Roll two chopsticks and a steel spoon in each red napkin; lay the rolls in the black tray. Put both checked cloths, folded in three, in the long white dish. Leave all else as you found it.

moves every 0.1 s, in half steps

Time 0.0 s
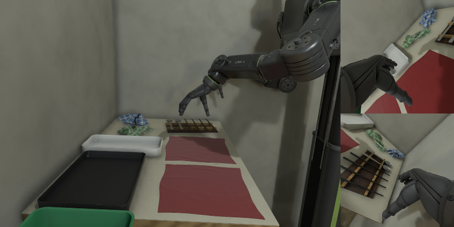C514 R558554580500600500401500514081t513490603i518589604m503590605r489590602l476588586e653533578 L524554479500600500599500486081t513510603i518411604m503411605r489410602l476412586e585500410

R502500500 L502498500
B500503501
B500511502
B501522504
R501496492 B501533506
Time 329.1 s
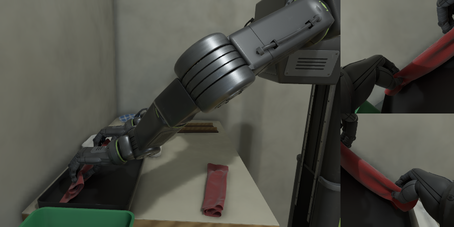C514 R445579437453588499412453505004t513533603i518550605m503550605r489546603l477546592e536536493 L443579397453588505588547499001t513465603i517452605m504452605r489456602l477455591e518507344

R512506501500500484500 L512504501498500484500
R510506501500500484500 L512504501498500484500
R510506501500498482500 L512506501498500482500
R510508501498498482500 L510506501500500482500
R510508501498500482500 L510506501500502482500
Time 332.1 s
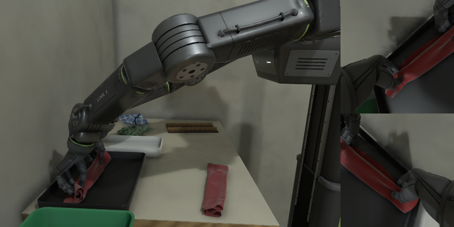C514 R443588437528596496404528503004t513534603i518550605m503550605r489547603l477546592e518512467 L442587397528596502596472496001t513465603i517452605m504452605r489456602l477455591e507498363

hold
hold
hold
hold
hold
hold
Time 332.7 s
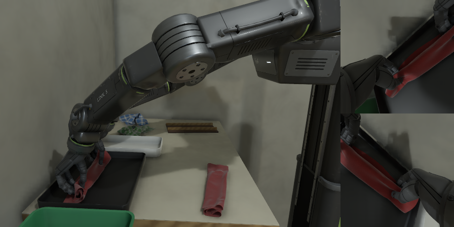C514 R443588437528596496404528503003t513534603i518550605m503550605r489547603l477546592e518512467 L442587397528596502596472496001t513465603i517452605m504452605r489456602l477455591e507498363

hold
hold
hold
hold
hold
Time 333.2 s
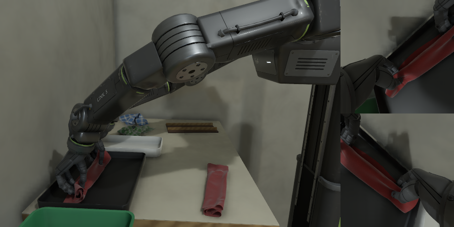C514 R443588437528596496404528503003t513534603i518550605m503550605r489547603l477546592e518512467 L442587397528596502596472496001t513465603i517452605m504452605r489456602l477455591e507498363

hold
hold
hold
hold
hold
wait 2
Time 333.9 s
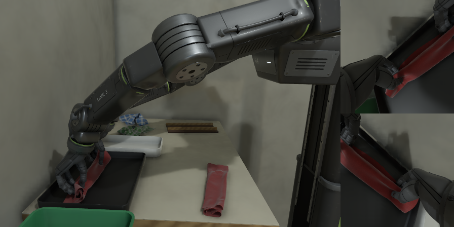C514 R443588437528596496404528503003t513534603i518550605m503550605r489547603l477546592e518512467 L442587397528596502596472496001t513465603i517452605m504452605r489456602l477455591e507498363

hold
hold
hold
hold
hold
hold
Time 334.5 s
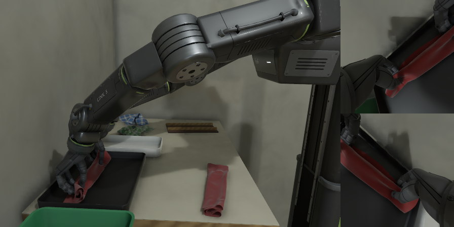C514 R443588437528596496404528503003t513534603i518550605m503550605r489547603l477546592e518512467 L442587397528596502596472496001t513465603i517452605m504452605r489456602l477455591e507498363

hold
hold
hold
hold
hold
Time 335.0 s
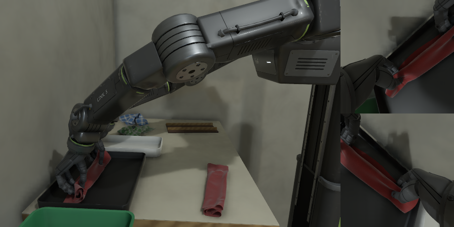C514 R443588437528596496404528503003t513534603i518550605m503550605r489547603l477546592e518512467 L442587397528596502596472496001t513465603i517452605m504452605r489456602l477455591e507498363

hold
hold
hold
hold
hold
hold
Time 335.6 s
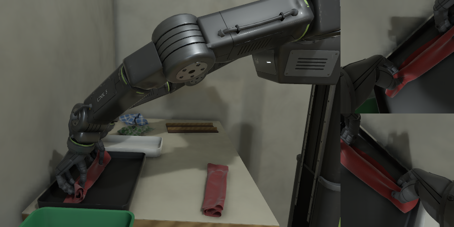C514 R443588437528596496404528503003t513534603i518550605m503550605r489547603l477546592e518512467 L442587397528596502596472496001t513465603i517452605m504452605r489456602l477455591e507498363

hold
hold
hold
hold
hold
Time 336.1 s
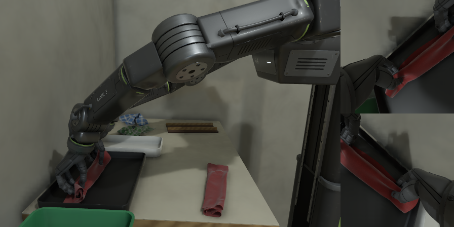C514 R443588437528596496404528503003t513534603i518550605m503550605r489547603l477546592e518512467 L442587397528596502596472496001t513465603i517452605m504452605r489456602l477455591e507498363

hold
hold
hold
hold
hold
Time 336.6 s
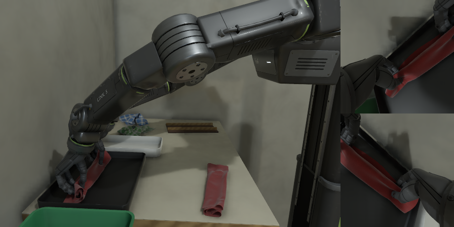C514 R443588437528596496404528503003t513534603i518550605m503550605r489547603l477546592e518512467 L442587397528596502596472496001t513465603i517452605m504452605r489456602l477455591e507498363

hold
hold
hold
hold
hold
hold
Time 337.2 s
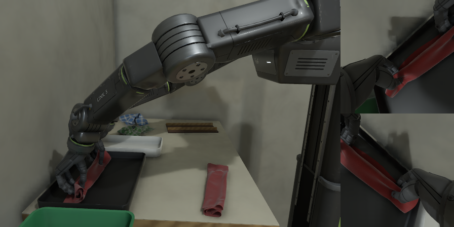C514 R443588437528596496404528503003t513534603i518550605m503550605r489547603l477546592e518512467 L442587397528596502596472496001t513465603i517452605m504452605r489456602l477455591e507498363

hold
hold
hold
hold
hold
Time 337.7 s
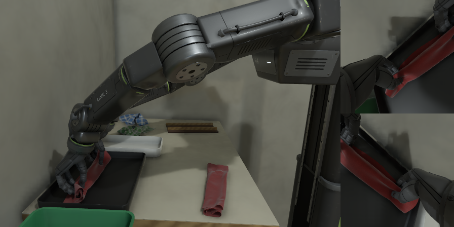C514 R443588437528596496404528503003t513534603i518550605m503550605r489547603l477546592e518512467 L442587397528596502596472496001t513465603i517452605m504452605r489456602l477455591e507498363

hold
hold
hold
R506496503500500502500t501507498m501497499l500501500 Lt501494498m500502499r500499500
R504496502t500501499i500497499m501499499r500502499l500503500 L502500498500500502500t500499500i500502499m500499500r500496500l500497500
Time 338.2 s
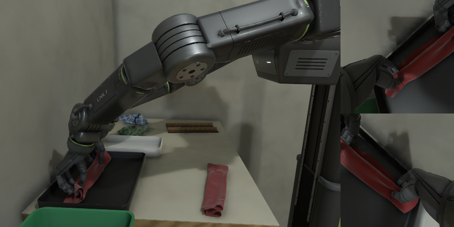C514 R443588437527596496404528503003t513534603i518550605m503550605r489547603l477546592e518512467 L442587397528596502596472496001t513465603i517452605m504452605r489456602l477455591e507498363

R501496504500500504500t500493501i500503500m500503500r500507499l499508500e496502516 L502500500501500504500t500507501i500495500m500495500r501492500l500492500
R502496502499500506500t499492501m500502500r500506499e496502520 L500500500501500506500t500508501i500496500m500496500l499492500
R501496504499500508500t500487501i500508500m500507500r500508500l500508500 L500500500501500508500t500513501i500490500m500492500r501492500l500491500
R504496502499500508500t500494500i500503500m500503500r500503500l501504500 L500498500499500508500t500508501i500497500m500497500r500496500l500496500
R504496502499500508500t500493500i500506500m500507500r500507500l501507500 L500498500499498508500t500508500i500493500m500493500r500492500l500492500
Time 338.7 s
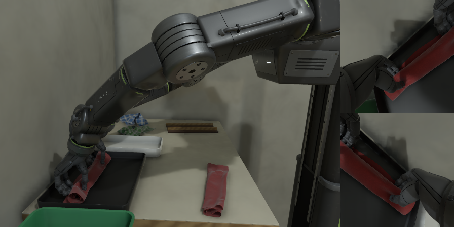C514 R442588437524597496403524503018t513524604i518555605m503555605r489554602l476555592e518514472 L441588397524597503597476495017t513475604i517445605m504446605r490447602l477445592e507497362

R502494502t500498500i500502500m500502500r500503500l500504500 L500498500499498508500t500503500i500498500m500497500r500495500l500496500
R502494502499500506500t500495500i500506500m500505500r500506500l500506500e497496510 L500498500501500508500t500505500i500494500m500494500r500493500l500493500
R502496502501500508500l500504500e495496511
R501496504m500503500e497496512 L500498500501500506500
R502496502499500506500e497496506
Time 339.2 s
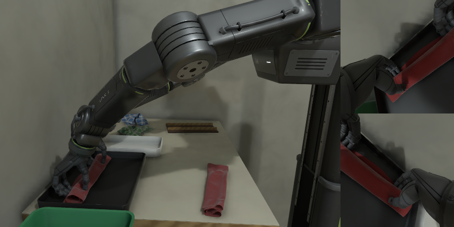C514 R441587437519598496402519503030t513518604i518561605m503561605r489561602l477563592e518514476 L440588397519598503598481496031t513482604i517439605m504439605r490439602l477437592e507497361

Re498498502 L502496502500500504500
hold
hold
hold
hold
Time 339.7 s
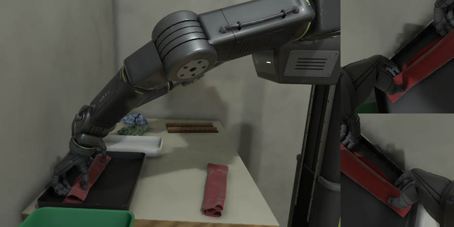C514 R441587437517598496402517503032t513517604i518562605m503561605r489562602l477563592e517514477 L439587397517598503598483496032t513483604i517438605m504438605r490438602l477436592e507497361

hold
R506498503
hold
R506496503
hold
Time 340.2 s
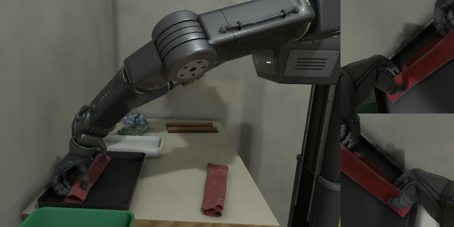C514 R441587437517598496402517503032t513517604i518562605m503561605r489562602l477563592e517514477 L440588397517598503598483496032t513483604i517438605m504438605r490438602l477436592e507497361

hold
hold
hold
hold
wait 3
R504494502500500502500 L502492500500500504500
